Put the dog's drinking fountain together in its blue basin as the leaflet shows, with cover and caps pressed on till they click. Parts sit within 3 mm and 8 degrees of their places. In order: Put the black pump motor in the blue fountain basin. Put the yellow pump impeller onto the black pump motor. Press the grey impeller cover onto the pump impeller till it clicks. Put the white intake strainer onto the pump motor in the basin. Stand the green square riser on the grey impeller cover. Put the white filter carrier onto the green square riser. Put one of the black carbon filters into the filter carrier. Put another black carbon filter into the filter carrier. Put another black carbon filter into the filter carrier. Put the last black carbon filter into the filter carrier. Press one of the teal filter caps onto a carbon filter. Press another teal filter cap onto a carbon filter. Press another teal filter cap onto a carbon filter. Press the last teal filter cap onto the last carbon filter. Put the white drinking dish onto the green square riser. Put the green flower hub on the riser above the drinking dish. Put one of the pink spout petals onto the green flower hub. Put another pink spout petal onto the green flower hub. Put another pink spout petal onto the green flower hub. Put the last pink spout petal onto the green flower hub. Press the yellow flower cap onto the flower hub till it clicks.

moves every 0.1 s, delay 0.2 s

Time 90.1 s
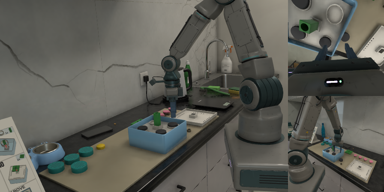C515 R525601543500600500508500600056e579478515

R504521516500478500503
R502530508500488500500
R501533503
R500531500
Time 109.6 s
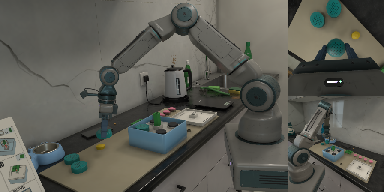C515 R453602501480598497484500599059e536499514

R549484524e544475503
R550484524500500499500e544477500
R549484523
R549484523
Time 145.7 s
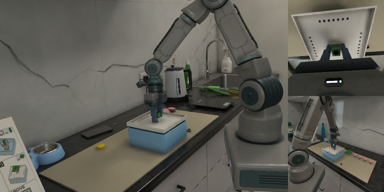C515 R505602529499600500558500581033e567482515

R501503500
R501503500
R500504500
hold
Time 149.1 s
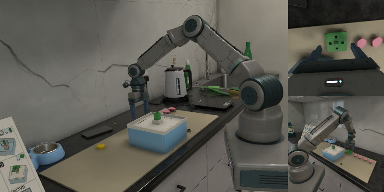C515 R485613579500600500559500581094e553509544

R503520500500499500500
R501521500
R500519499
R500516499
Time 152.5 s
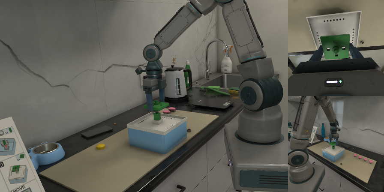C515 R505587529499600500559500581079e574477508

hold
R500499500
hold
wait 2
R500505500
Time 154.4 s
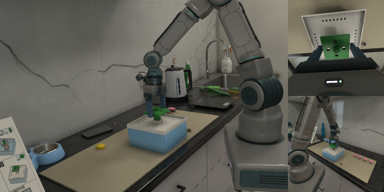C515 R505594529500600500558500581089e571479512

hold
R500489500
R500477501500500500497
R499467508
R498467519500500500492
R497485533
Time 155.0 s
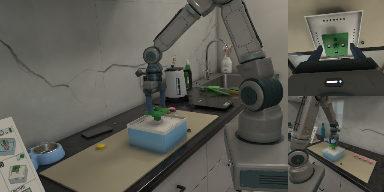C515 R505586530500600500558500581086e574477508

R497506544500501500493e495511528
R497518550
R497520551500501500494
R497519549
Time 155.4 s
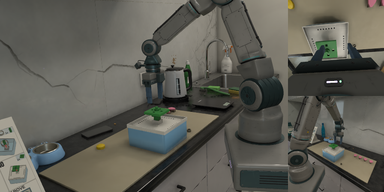C515 R504584544500600500559500581073e574479513

R497519549500500500494
R497519549
R497519549501500501493
R497519549501501501500e494526532
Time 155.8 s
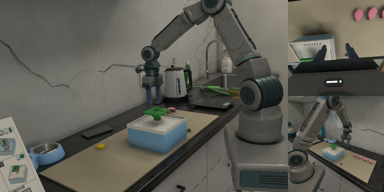C515 R504592566501600499559500581061e570487527

R497520549501501500495
R497522547
R496523541
R497526529500500501500
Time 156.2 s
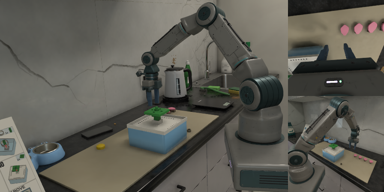C515 R503601587501600500560500580049e567498541

R499529518
R500528508
R499522502501500500497
R500513500
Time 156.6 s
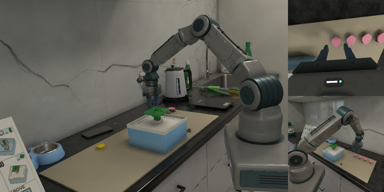C515 R503614598500600500560500580049e563511551

R500504500
hold
hold
hold
hold
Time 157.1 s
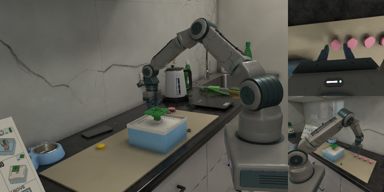C515 R503617598500600500560500580046e562512552

R501507500500499500500
R501513500500498500500
R500516500
R500513499
R500507499
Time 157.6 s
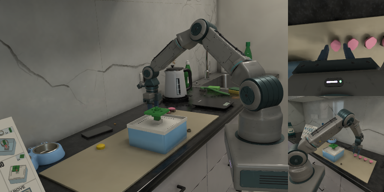C515 R503620598500600500559500581046e562514553

hold
hold
R500500500500500500478
hold
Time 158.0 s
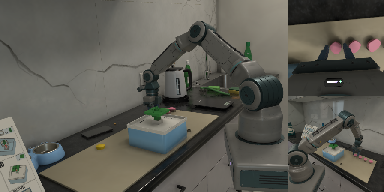C515 R503624598500600500559500581046e561515553

hold
hold
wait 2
R500489500
R500476500e508489496
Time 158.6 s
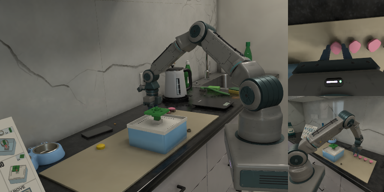C515 R503624598500600500559500581036e561515553

R500462497
R500455492
R498457477
R498465464
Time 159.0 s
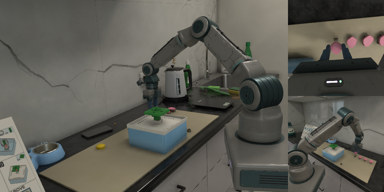C515 R503612597500600500559500581036e564511551

R497472455
R497477451
R497479450
R497479450e507478473
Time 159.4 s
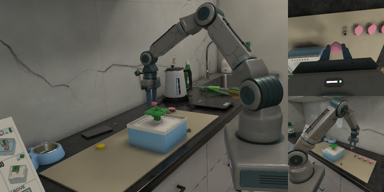C515 R501598582500600501559500581036e566498541

R497478451
R497478452
R496478451
R496480451
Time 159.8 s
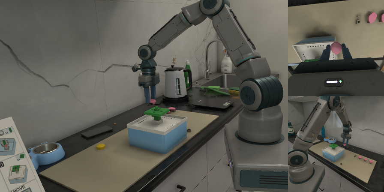C515 R499589561500600501559500581036e569488528

R497484453
R498490458
R498503473
R499514489
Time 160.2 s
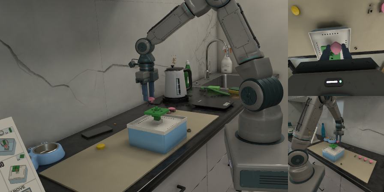C515 R497581540500600500559500581036e571481515

R500513498
hold
hold
hold
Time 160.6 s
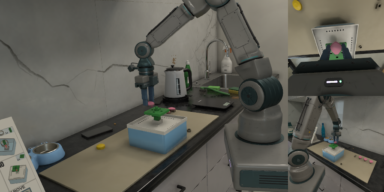C515 R497585535500600500558500581036e569480513

hold
hold
hold
R500505500500499500500
R500510500
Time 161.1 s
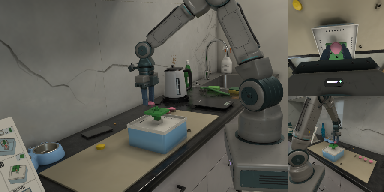C515 R497584535500600500559500581036e570480513

R500511500e497503507
R500508500e498503506
R500507500e498502504
R500507499e497502503
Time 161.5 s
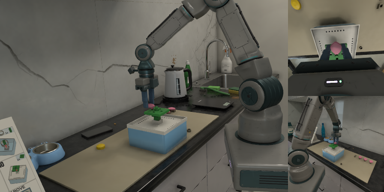C515 R497588535500600500558500582036e569481515

R500505499
hold
hold
R500500500500500500510
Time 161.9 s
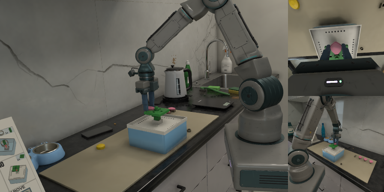C515 R497590535500600500558500582036e568482516

R500500500500500500508
hold
hold
hold
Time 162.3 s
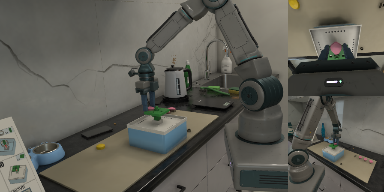C515 R497590535500600500558500582044e568482516

hold
R500488501
R501478505
R504481520
R506494537
R508508549
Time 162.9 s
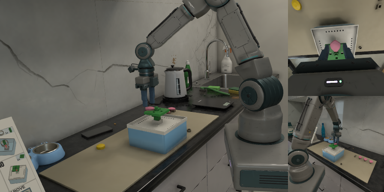C515 R497585536500600500558500582044e569481514

R508518551
R509522550e498518532
R508523550501500500503
R508522550
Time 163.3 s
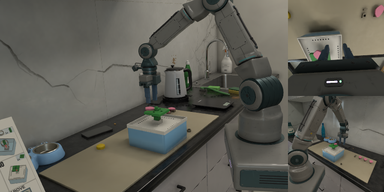C515 R501589556500600500558500582044e570484522

R508522550500501500500
R508522550
R509523551
R509522550e500527530
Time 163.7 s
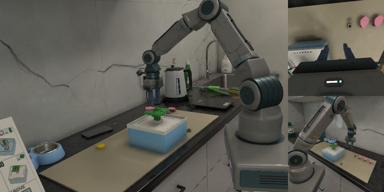C515 R505598578500600500559500581047e569493535

R508522550e501530530
R507522549
R507522544
R505522529
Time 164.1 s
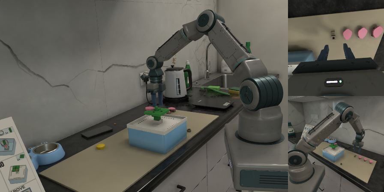C515 R510608599500600499559500581047e569505548

R503521514
R500513504
hold
hold
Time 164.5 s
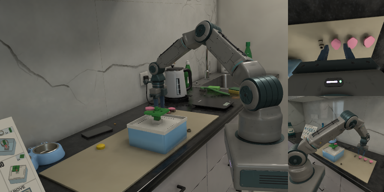C515 R512617610501600500559500581047e567516557

hold
R500500500
R500501500
R500507500
R501513500
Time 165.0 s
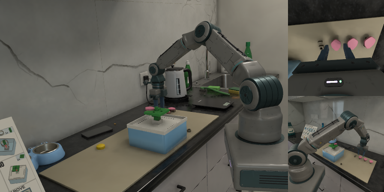C515 R512617610500600500559500581047e567516556

R501515500
R500513500
R500508499
hold
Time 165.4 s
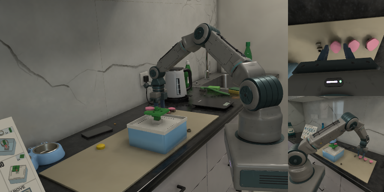C515 R512622610501600500559500581047e567518558

R500499500500500501500
R500499500500500501477
hold
hold
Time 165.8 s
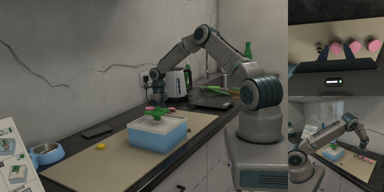C515 R512624610500600500559500581047e567519558

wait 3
R500488500
R500475498
R500462491500505500500
R501457482500511499500e507470481
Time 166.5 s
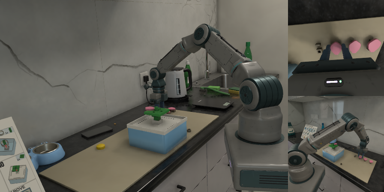C515 R512622610500600500559500581036e567518558

R501461468500520499500
R501470456500528500500
R500476448499532500500
R501479447499533500500
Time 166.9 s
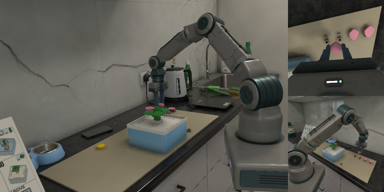C515 R512604600500600501575500566036e569501545

R502481447499533500500
R501481447499533500500
R501480447499533499500
R501480448499533499500e507478461
